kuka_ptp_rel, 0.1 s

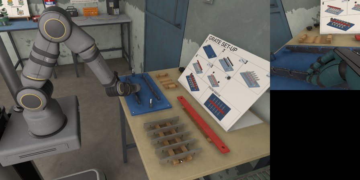R joints 6 22 6 134 122 40 -91, 459 145 893, 4 77 -63, 99 -9 -5, 0, tips 12 33 105, 20 44 105, 5 46 105. Torso joints 524. Base. Camera 260 -593 1408, 23 79 -57, 96 -28 -1

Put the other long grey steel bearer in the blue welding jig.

; hold
